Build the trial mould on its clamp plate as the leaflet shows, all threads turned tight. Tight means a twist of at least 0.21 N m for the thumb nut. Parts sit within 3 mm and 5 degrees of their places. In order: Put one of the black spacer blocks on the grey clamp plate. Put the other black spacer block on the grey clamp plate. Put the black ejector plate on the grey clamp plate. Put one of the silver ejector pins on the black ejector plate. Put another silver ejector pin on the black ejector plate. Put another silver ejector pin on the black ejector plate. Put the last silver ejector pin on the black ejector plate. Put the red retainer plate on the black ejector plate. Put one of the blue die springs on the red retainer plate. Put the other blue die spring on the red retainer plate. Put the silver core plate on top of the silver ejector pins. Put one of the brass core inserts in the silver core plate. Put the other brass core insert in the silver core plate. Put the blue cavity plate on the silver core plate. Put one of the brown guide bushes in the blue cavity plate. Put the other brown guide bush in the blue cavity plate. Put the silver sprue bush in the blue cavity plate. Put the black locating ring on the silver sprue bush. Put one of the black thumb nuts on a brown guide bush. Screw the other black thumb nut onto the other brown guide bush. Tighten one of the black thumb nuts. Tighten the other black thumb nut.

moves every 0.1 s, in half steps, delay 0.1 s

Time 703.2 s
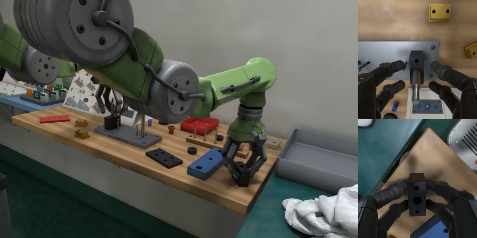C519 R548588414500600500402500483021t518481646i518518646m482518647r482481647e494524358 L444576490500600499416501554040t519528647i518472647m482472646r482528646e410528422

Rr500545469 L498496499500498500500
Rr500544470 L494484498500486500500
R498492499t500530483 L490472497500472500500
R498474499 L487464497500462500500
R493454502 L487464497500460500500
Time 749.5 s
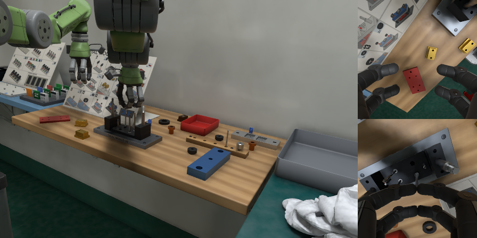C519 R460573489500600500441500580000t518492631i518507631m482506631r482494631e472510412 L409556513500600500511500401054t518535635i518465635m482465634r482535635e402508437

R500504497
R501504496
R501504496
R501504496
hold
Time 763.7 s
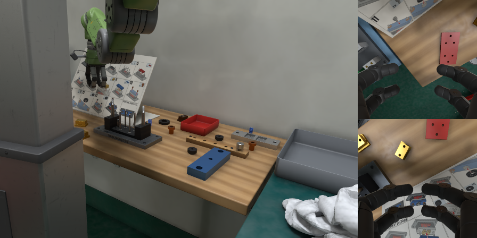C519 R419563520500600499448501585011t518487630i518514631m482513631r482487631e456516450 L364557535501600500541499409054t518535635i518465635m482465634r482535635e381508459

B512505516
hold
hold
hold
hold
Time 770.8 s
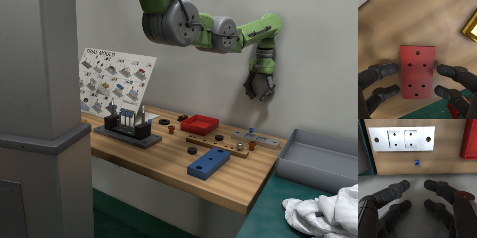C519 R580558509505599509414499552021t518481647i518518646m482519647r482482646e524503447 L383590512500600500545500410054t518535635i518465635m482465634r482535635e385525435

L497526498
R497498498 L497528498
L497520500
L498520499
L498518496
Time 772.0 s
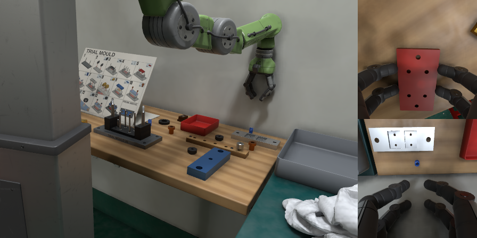C519 R580558509505599509414499552021t518481647i518518646m482519647r482482646e524504448 L383597512500600500544500410053t518535634i518465634m482465634r482534634e385528436

L497508498t500478492i500531487m500531487r500469487
Lt500479492
hold
L498504499
L498494499
L500480497
L502466494
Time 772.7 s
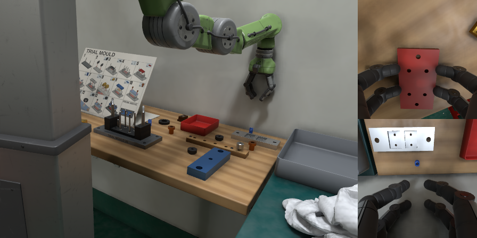C519 R580558509505599509414499552021t518481647i518518646m482519647r482482646e524504448 L383596512500600500545500410049t518532634i518468633m482468634r482532633e385528436

L511444496
L535430484501508498500
L561426471500518500500
L580432463500528500500
L590438463500536500500
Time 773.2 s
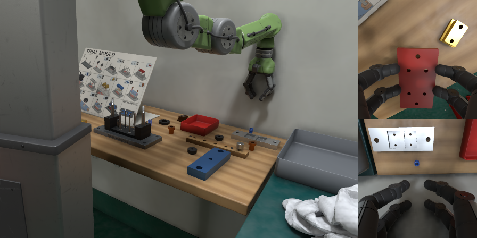C519 R580558509505599509414500552021t518481647i518518646m482519647r482482646e524504447 L391581508500600500537500407049t518532634i518468634m482468634r482532634e386524432

L592444460498540499500
L592444460498540499500
L592446460498540499500
L594444462498540499500e509482505
L593446459498540499500e513492510
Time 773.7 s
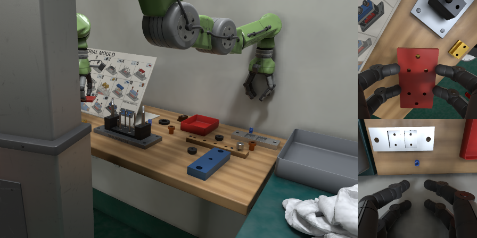C519 R580558509505599509414499552021t518481647i518518646m482519647r482482646e524504447 L415568499500600500504500400049t518532634i518468634m482468634r482532634e387518427

L596450458498538499500e516492515
L599460458498540499500e522492517
L602468458498540499500e527494521
L604478455498540499500e532496520
L604484455500538497500e538494520
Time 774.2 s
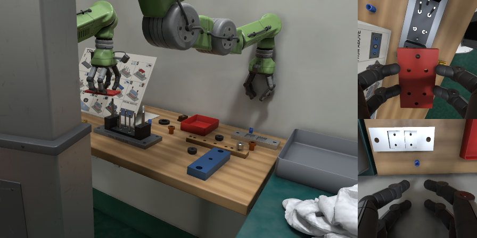C519 R580558509505599509414499552021t518481647i518518646m482519647r482482646e524504447 L440558488500600500469500405049t518532634i518468634m482468634r482532634e392516430

L596496458500534497500e538492517
L582510463498528499500e537498514
L553530475500516500500
L527546485
L507554495
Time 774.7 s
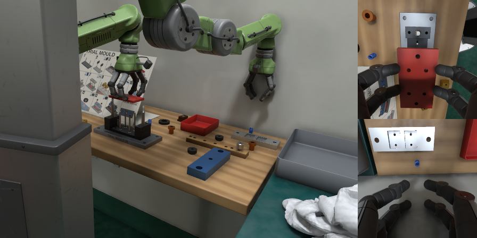C519 R581558509505599509414499552021t518481647i518518646m482519647r482482646e524505447 L460562480499600500448499414049t518532634i518468634m482468634r482532634e401516434

L498552499
L496532499
hold
hold
hold
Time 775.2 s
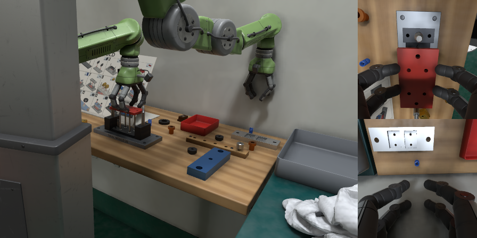C519 R580558509505599509414499552021t518481647i518518646m482519647r482482646e524505447 L461571480500600500448500414049t518532634i518468634m482468634r482532634e400521433

hold
L498500499
L498502499
L500504497
L498504496502500501500
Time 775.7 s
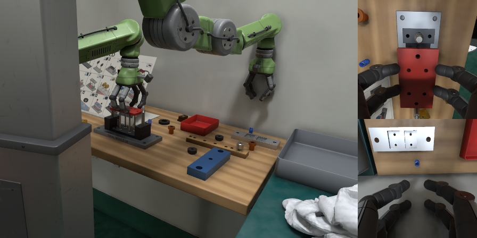C519 R580558509505599509414499552021t518481647i518518646m482519647r482482646e524505447 L461571480500600500448500414049t518532634i518468634m482468634r482532634e400521433

L497504498
L497506498
L498510499
L498516499
L498522499
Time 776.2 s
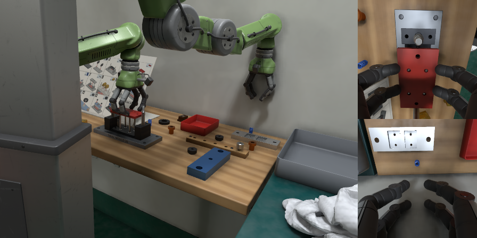C519 R580558509505599509414499552021t518481647i518518646m482519647r482482646e524505447 L461574479499600500448500414049t518532634i518468634m482468634r482532634e400522433

L496524499
L497524498
L498520499
L498516499
L498512499
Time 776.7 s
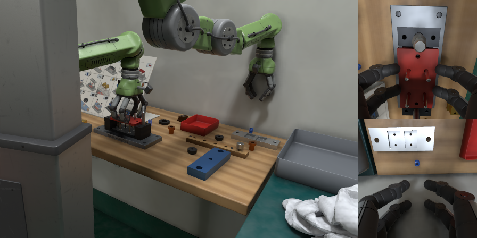C519 R580558509505599509414499552021t518481647i518518646m482519647r482482646e524505447 L461581480499600500448500414049t518532634i518468634m482468634r482532634e400525433

L497514498
L497518498
L498526499
L498524499
L498518499
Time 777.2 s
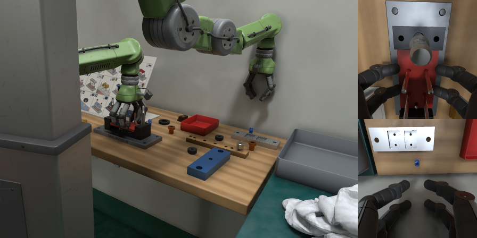C519 R580558509505599509414499552021t518481647i518518646m482519647r482482646e524505448 L461586479499600500448500414049t518532634i518468634m482468634r482532634e400526433

L497514498
hold
L498500499
hold
hold
R498514499 L498500499t500485494i500523491m500523491r500478491
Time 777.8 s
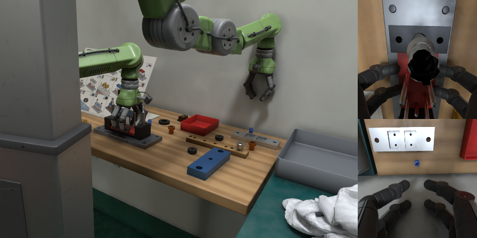C519 R580558509505599509414499552021t518481647i518518646m482519647r482482646e524505447 L461589479499600500448500414049t518532634i518468634m482468634r482532634e400527433

R497534498 Lt500495499i500508498m500508498r500492498
R497554498 Lt500501501i500500501m500500501r500500501
R497564498 Li500499502m500499502r500501502
R497570498 Lm500498502r500501502
R497570498 L497498498i500498502r500501502
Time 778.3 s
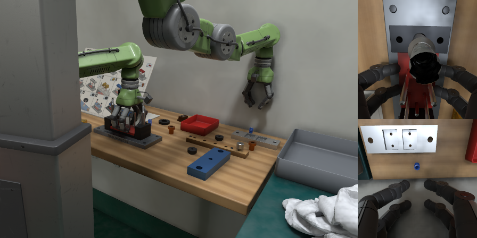C519 R580568509505599509414499552021t518481647i518518646m482519647r482482646e524509447 L461589480499600500448500414049t518533635i518468635m482468635r482532635e400527433

R498558499 L497480498m500499501
R498544499 L497458498t500500501
R497522498 L496440499500502500500t500501501
Re498502499 L493436502500506500500t500502501i500499499m500499499r500501499e503486505
L492450504500506500500t500502500r500502499
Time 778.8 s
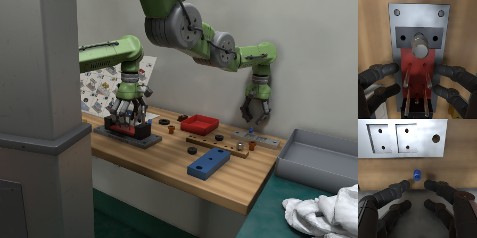C519 R580582509505599509414499551021t518481647i518518646m482519647r482482646e524513447 L461582480499600501448500415052t518533636i518466636m482466636r482533637e400525433

L492464507500506500500t500502500i500499500
L486466512499508502500i500499500m500499500r500502500
L479456517500510500500
L477456520500510500500
L475462519500510500500
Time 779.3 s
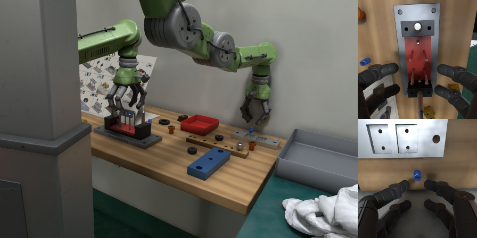C519 R580582509505599509414499552021t518481647i518518646m482519647r482482646e524513447 L458570482500600501442500418055t518536636i518465636m482465636r482535636e400522434

L478470518500508500500m500499500
L478474518500506500500
L477474520499508502500
L473472522499508502500
L476480521500508500500
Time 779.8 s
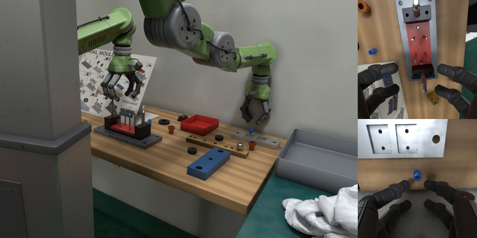C519 R580582509505599509414499552021t518481647i518518646m482519647r482482646e524513447 L453562488500600500436500423056t518536636i518464636m482464636r482536636e399518435

L474490520500508500500
L464494530500510500500
L449492546500514500500
L433492562500518500500
L423490572500520500500
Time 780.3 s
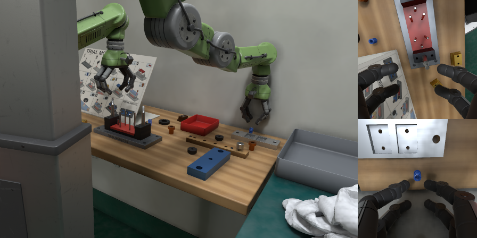C519 R580582509505599509414499552021t518481647i518518646m482519647r482482646e524513447 L444559496500600500429500429056t518536636i518464636m482464636r482536636e398517438

L420492577500520500500e493490535
L420490577503522500500e493488538
L422490574503522500500
L424492568502520501500
L437492557502516501500
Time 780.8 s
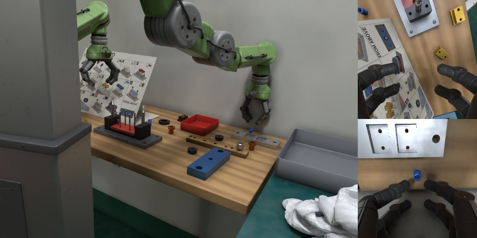C519 R580582509505599509414499552021t518481647i518518646m482519647r482482646e524513447 L425557515501600500417500444056t518536636i518464636m482464636r482536636e396515447

L454494543502512501500
L474496523502508501500e498492519
hold
hold
hold
